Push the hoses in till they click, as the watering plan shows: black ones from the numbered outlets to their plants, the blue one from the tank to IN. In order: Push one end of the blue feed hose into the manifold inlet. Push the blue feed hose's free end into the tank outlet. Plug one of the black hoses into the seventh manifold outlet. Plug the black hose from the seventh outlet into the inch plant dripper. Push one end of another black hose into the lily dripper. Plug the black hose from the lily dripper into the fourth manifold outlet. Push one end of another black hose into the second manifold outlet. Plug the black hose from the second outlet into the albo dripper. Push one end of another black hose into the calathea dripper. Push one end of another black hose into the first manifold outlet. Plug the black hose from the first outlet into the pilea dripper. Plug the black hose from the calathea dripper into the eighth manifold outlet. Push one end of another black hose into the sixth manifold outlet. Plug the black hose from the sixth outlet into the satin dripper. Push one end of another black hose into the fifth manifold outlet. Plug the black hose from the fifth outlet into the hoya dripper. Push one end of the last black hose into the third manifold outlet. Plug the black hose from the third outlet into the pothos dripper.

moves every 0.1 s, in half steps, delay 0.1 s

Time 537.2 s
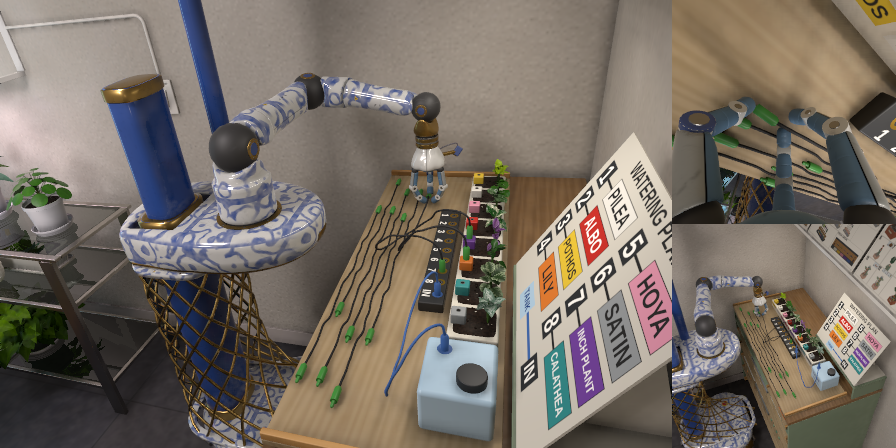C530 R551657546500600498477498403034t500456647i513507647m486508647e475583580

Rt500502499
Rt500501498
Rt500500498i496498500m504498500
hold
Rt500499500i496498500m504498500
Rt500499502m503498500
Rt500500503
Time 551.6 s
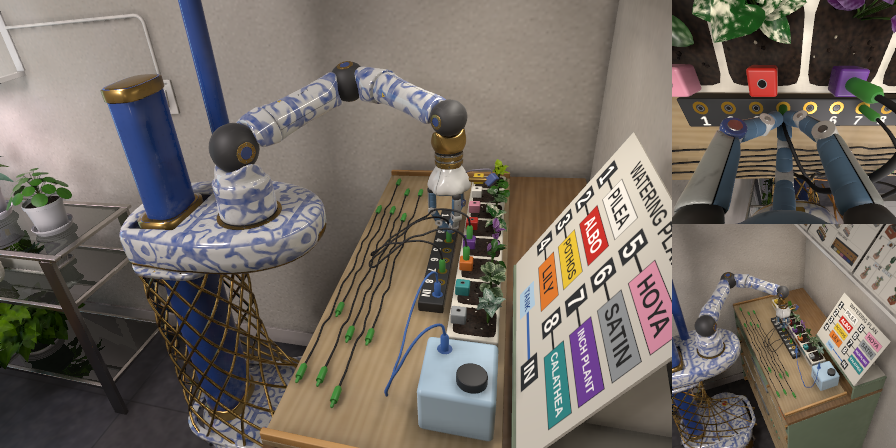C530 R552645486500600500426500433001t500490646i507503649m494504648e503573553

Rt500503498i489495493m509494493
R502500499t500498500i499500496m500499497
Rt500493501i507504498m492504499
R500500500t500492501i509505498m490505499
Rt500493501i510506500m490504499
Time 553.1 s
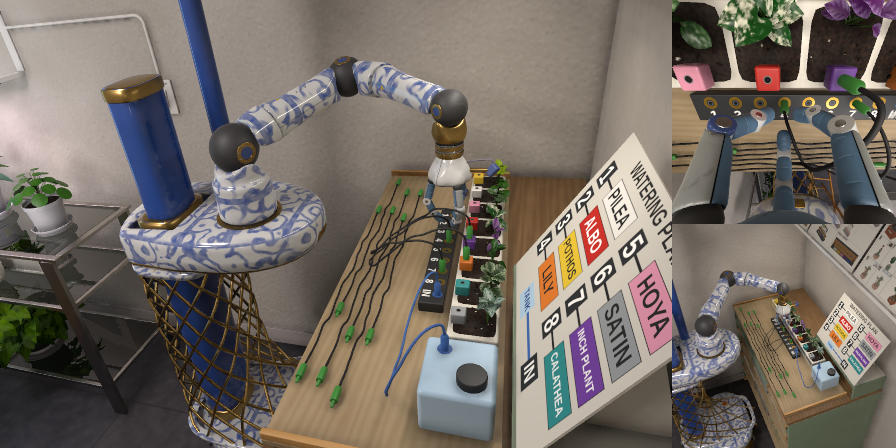C530 R553638487500600500426500433029t500477647i519511647m481511646e502570553

R521426519e493472495
R513436513e495476494
R505462506
hold
hold
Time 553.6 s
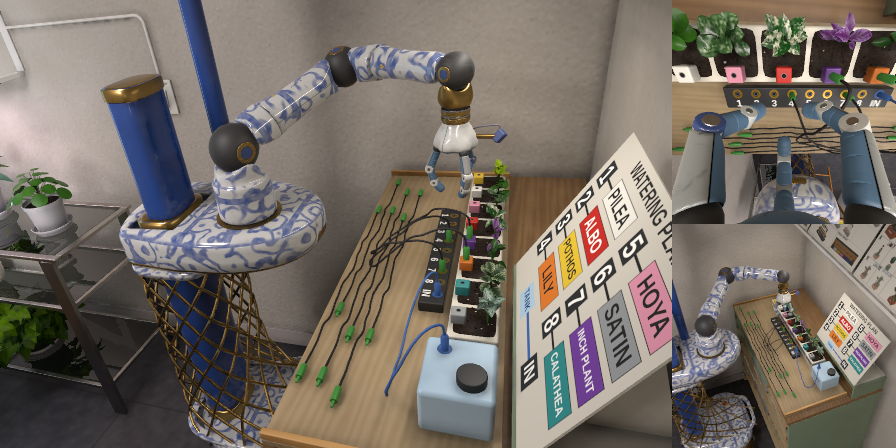C530 R557622490500600499426500433047t500468647i528516647m473516646e501564552

hold
R500500500
Rt500487500i492495500m507496501
Ri494497502m505497502
Ri494497501m505497501
Ri493496500m507496500
Ri491495498m508495499
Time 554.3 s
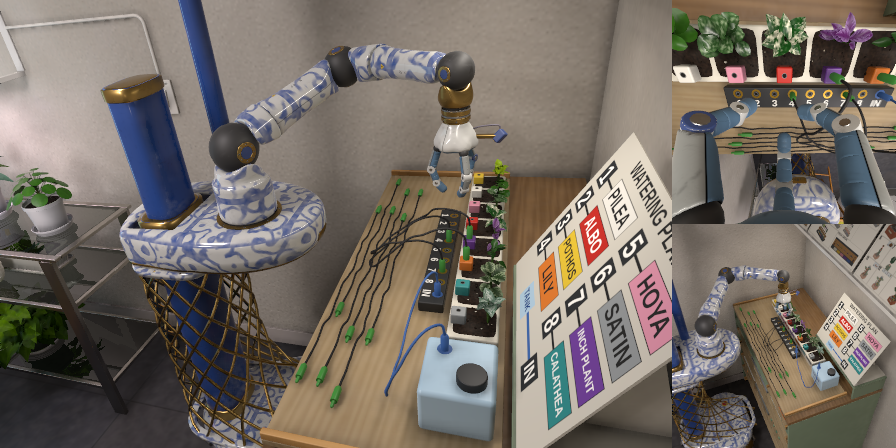C530 R557622491500600500426500433048t500456647i522513648m478513648e501563552

Rm508495499
hold
hold
Ri499499500
hold
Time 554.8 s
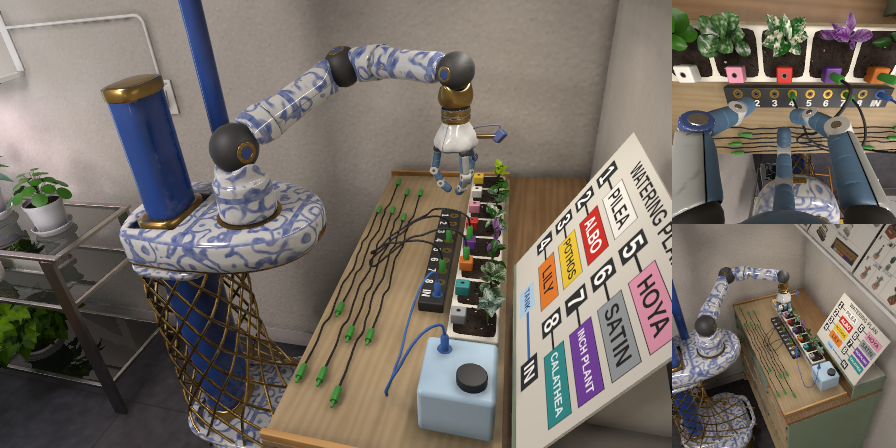C530 R557622491500600500426500433034t500455647i514508647m487508647e501563552

hold
R497500521500496500500
R493500545500490500500
R490498566500484500500
R487498578500480500500e459498547
R483500595500478500500e450502555
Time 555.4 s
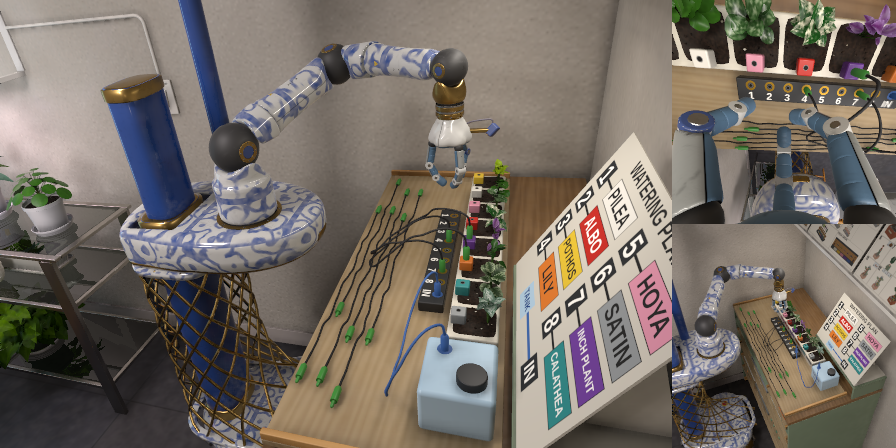C530 R555622501500600500432500426034t500455647i513508647m487508647e496563557

R482500609498476501500e441500557
R481500618500472503500e437502555
R481502618500472503500e439504548
R482516616501472502500e439510546
R482536609501474502500e450520539
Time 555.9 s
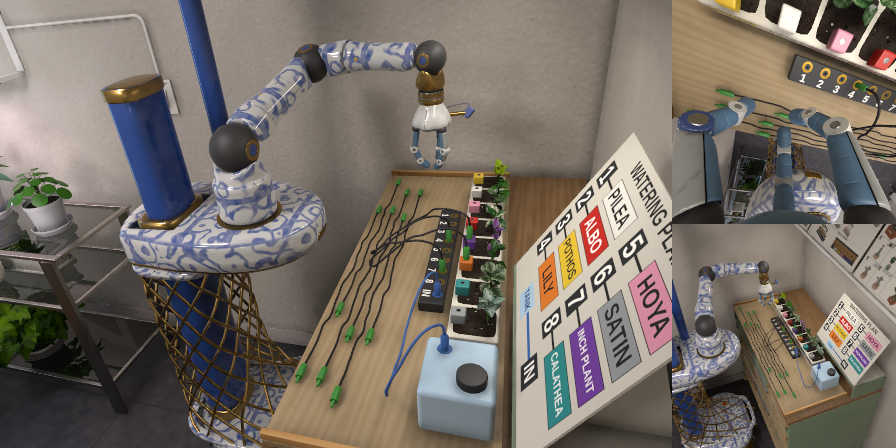C530 R550623531499600498452498412034t500455647i513508647m487508647e480563572

R485562591501478502500e459530535
R490578569500484500500e469538528
R493578550500488500500e481538521
R494568539500490500500e489534515
R494552531503492500500e491526511
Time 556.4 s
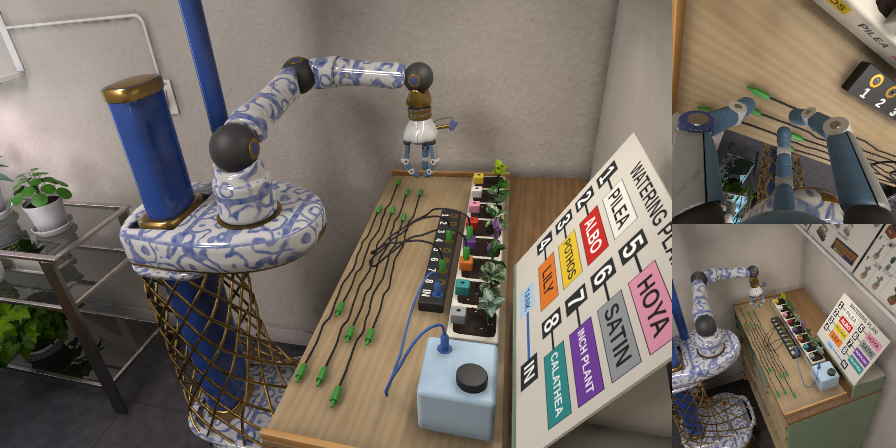C530 R547640551499600498467497406034t500455647i513508647m487508647e470572580

R496538524502494499500
R497522513
hold
hold
hold
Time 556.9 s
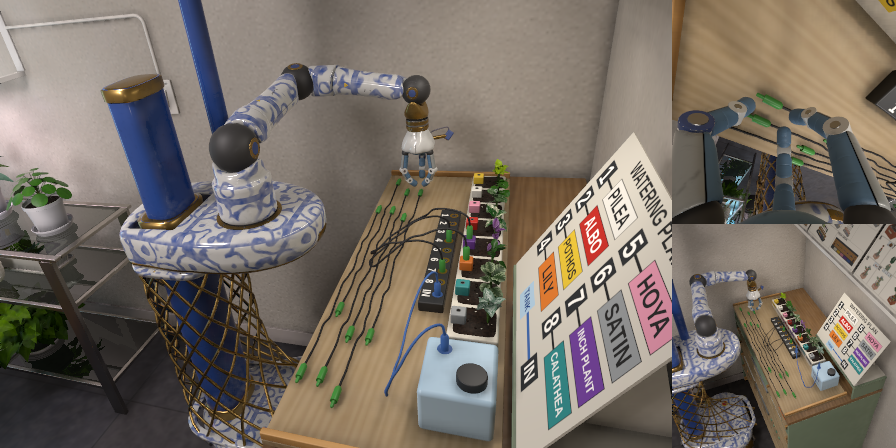C530 R546648555499600498470498405034t500455647i513508647m487508647e468576582

R499514498
R498528494
R498532494
R499530498
R499524498
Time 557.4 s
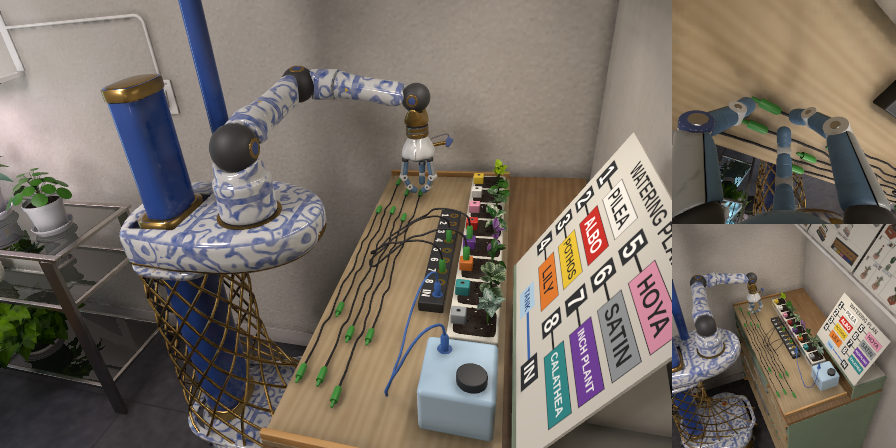C530 R546653554499600498470498405034t500455647i513508647m487508647e469578582

R499518498
hold
hold
hold
hold
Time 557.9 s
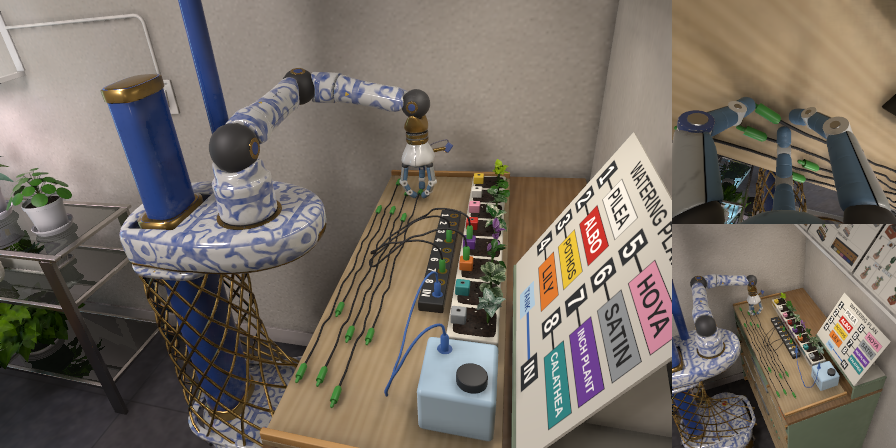C530 R545656554499600498470498405034t500455647i513508647m487508647e469580582

R500504500
R500506500
Re503508500
Rt500501500
hold
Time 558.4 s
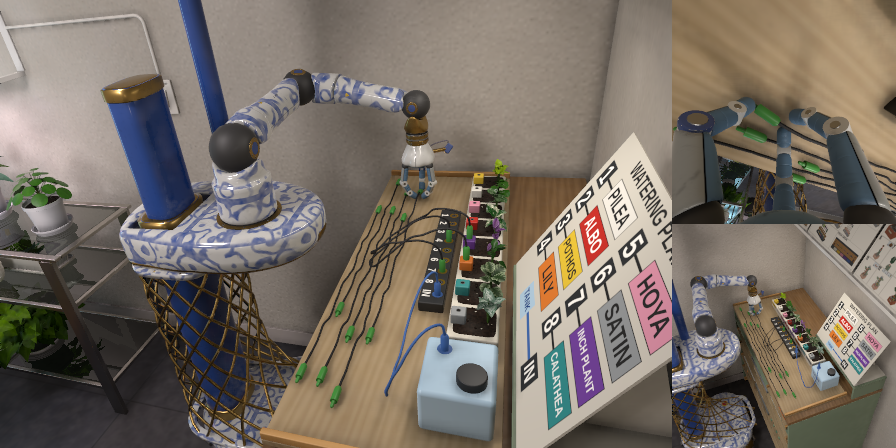C530 R546657554499600498470498405034t500455646i513508647m487508647e469580582

hold
Ri496498500m504498500
hold
Ri496498500m504497500
hold
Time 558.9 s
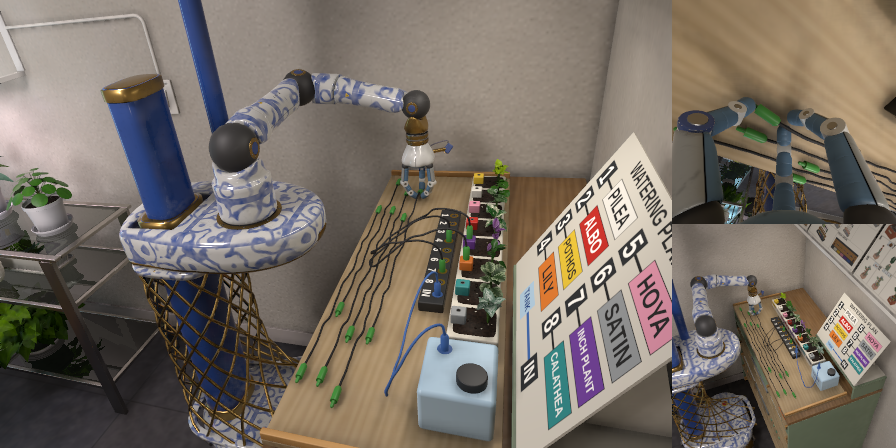C530 R546657554499600499470498405030t500455646i511506647m489506647e469580582

Rt500501501
Ri499499500
hold
hold
Rt500500499
hold
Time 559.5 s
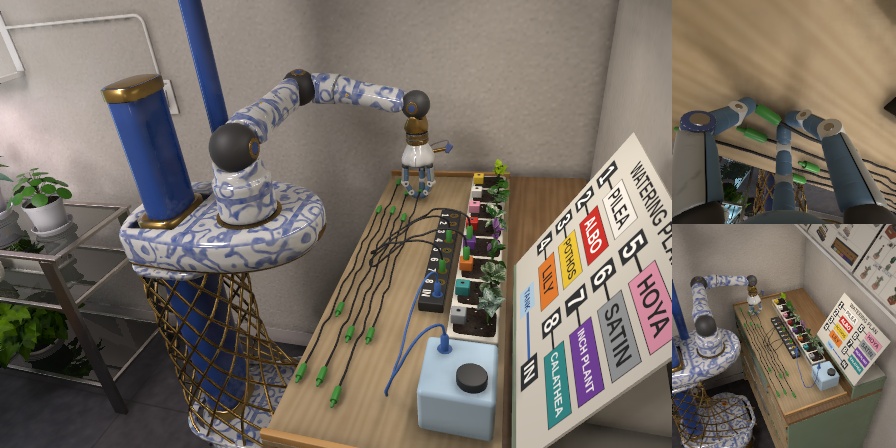C530 R546657554499600499470499405027t500455647i509505647m491505647e469580582

Rt500499498
hold
R502500499502500499500t500500499
R499496496515500496500t500501501
R496494493528500493500t500502502
R498492491535500489500t500500502e513464487
R498492491538500489500e522468482
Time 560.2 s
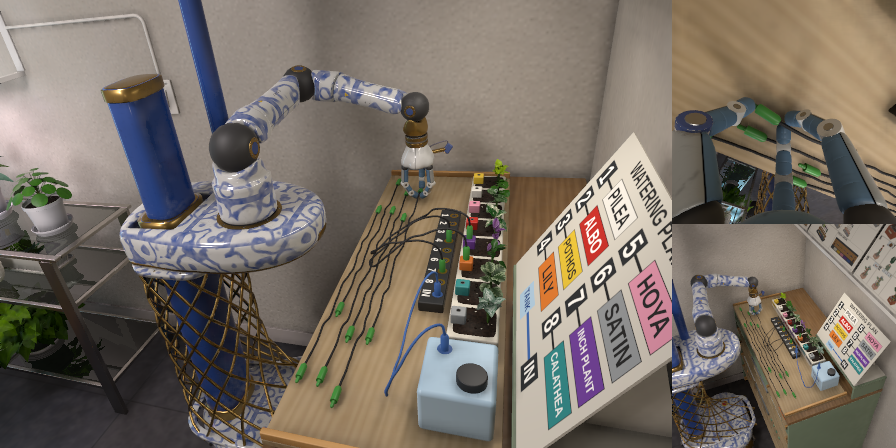C530 R545657554502600509470509405027t500455646i509505647m491505647e470577581

R495492491538500489500t500499500e526468478
R497492490536500491500e531466474
R498494491538500489500e538474471
R498494491538498489500e541480468
R495494491538498489500e544484466
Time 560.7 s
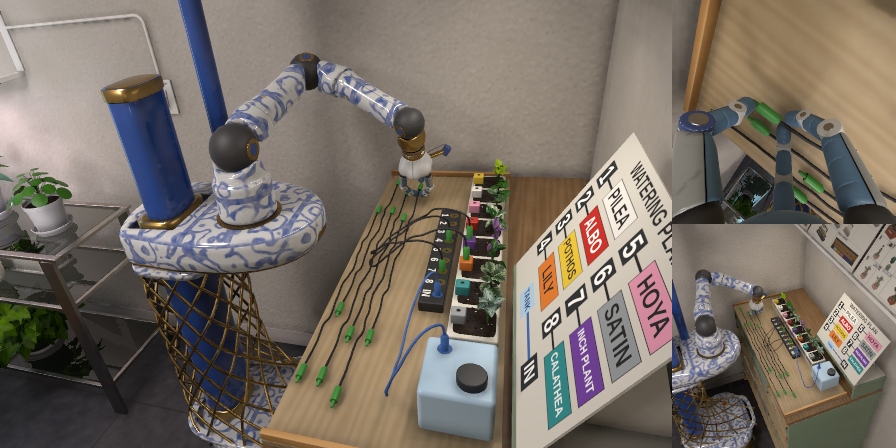C530 R545654553513590542473544414027t500455647i509505647m491505647e477569576

R496492493538500489500e548488460
R496494493536500491500e549496459
R496494493532500492500e545504463
R499494496522500495500
hold
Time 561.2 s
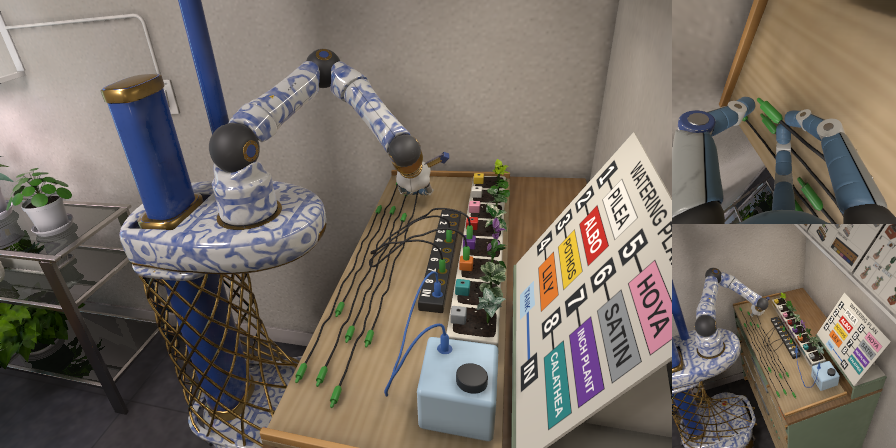C530 R545651552521570568479572433027t500455647i509505647m491505647e489566566

hold
hold
hold
Rt500508500i498499500m502499500
Rt500505503
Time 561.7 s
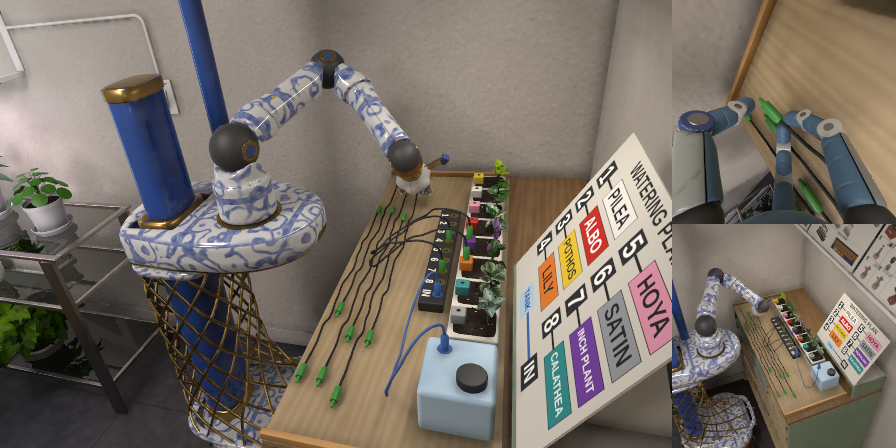C530 R545651552522567571480574436027t500455647i509505647m491505647e490567565

hold
Rt500504502
Rt500506501
Rt500507501
Rt500507501
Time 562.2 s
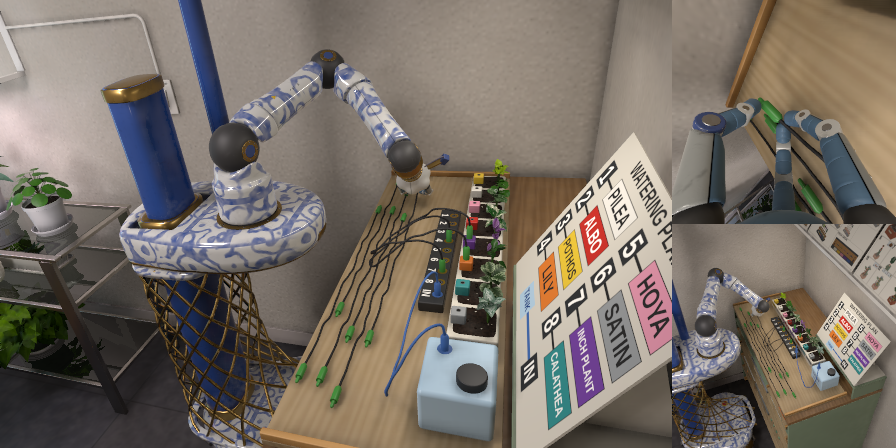C530 R545651552522567571480574436021t500463650i508504647m491504647e490567565

Rt500508500
Rt500510499
Rt500510498
Rt500510498
Rt500510498
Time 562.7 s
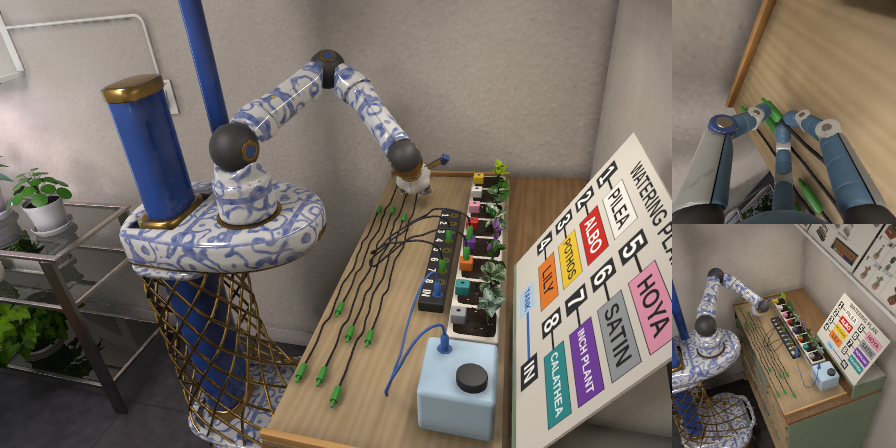C530 R545651552522567571480574436013t500475650i508504647m491504647e490567565

Rt500508497i497498499m504499499
R500488500t500504498i494497499m506497499
R500476500m506497499
R500462500497500500500i493497499m502499499
R499456498494500502500t500503498i493497496m507497496
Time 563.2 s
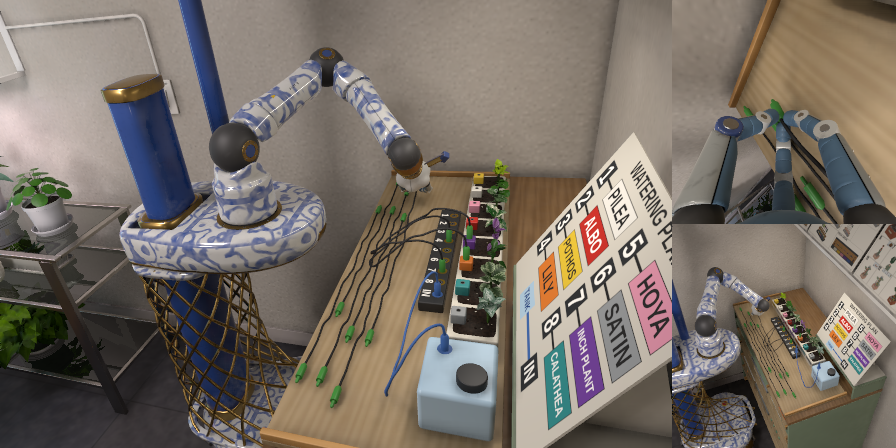C530 R545649552522567571480574436005t500485647i508503648m492503649e490565565

R499460498488500505500t500507497i489495493m512495493e472476513
R500470497481500505500e467486520
R500474497477500506500e464490522
R500476497475500508500
R499476496474500506500
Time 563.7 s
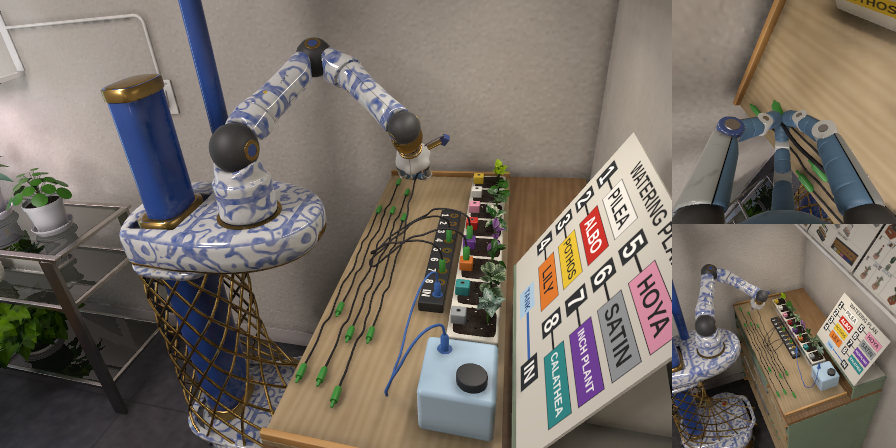C530 R544640551519577561477564427002t500488645i507502648m492502648e482559568

R500478497475500508500
R500480497480500507500
R500484497483500504500
R499492498490500503500
hold
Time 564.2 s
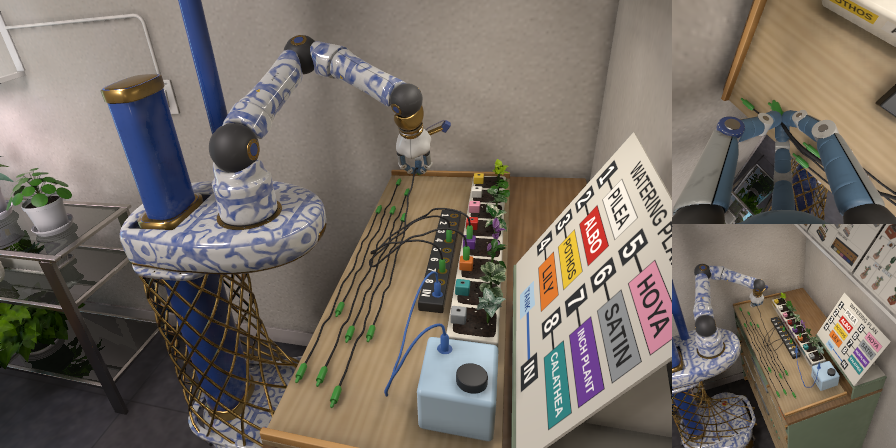C530 R544635549514588545474547416002t500488645i507502648m492502648e474557572

hold
hold
hold
hold
hold
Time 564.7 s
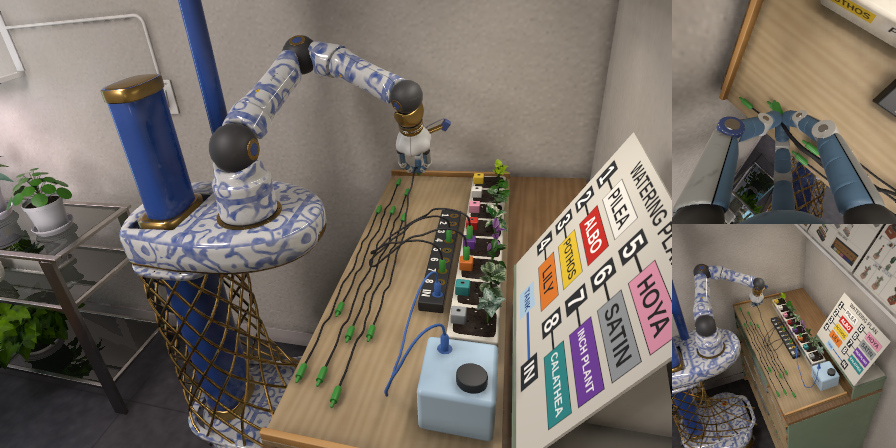C530 R544635549513589543473545415002t500488645i507502648m492502648e474557573

R504480492497502503500
R507458484494504502500e499490496
R511440473491508505500e502484490
R518436462488510510500e513486484
R528450437480516517500e535498476
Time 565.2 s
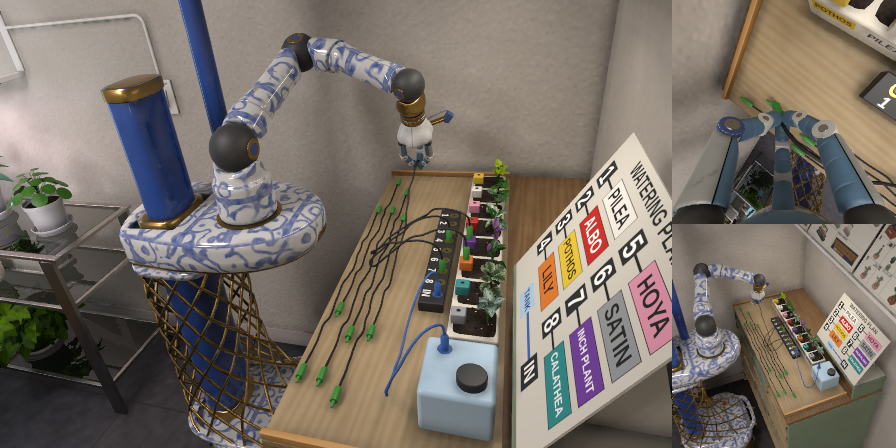C530 R545627546512591539470541414002t500488645i507502648m492502648e474555572

R539472415471522519500e554518474
R546488405469526518500e564532470
R546496402466528518500e567540465
R545500400464528517500e566542461
R543506402465528514500e562544459
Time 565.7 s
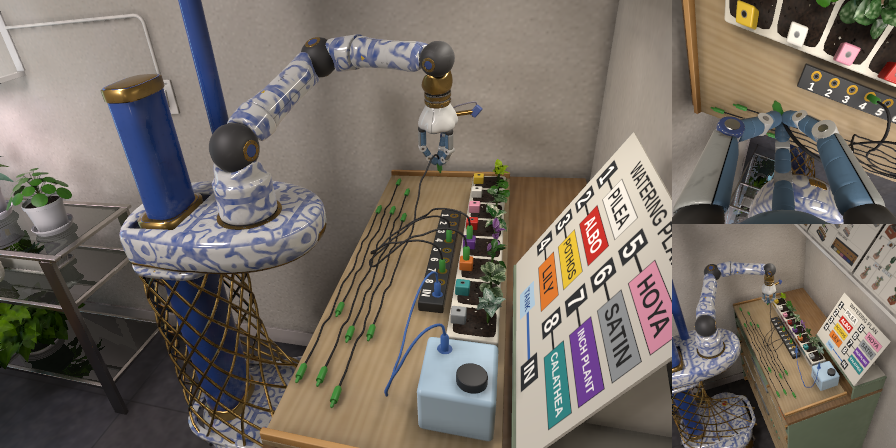C530 R555620523501599514448513416002t500488645i507502648m492502648e488560564

R533532418471522512500e550552469
R518558441477516506500e534556485
R497570469486508502500e511548507
R481566490494504499500e494538521
R474550501
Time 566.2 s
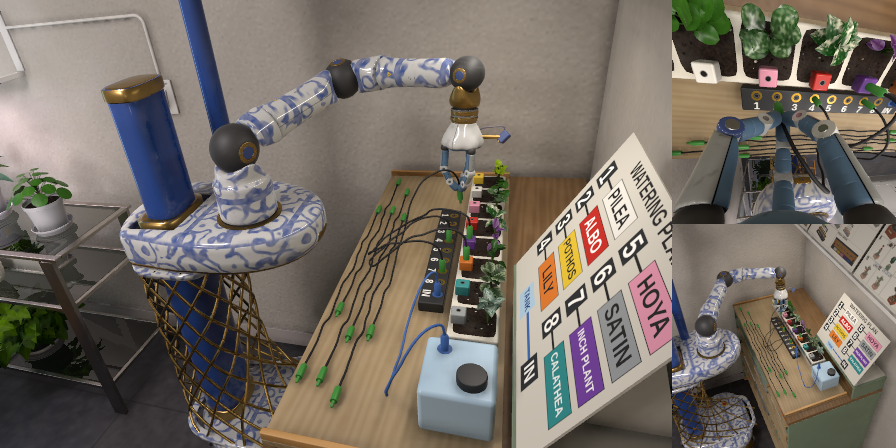C530 R561631504492599491433488426001t500488645i507502648m493503648e499573558

R478536502
R487518500
R494506502
hold
hold
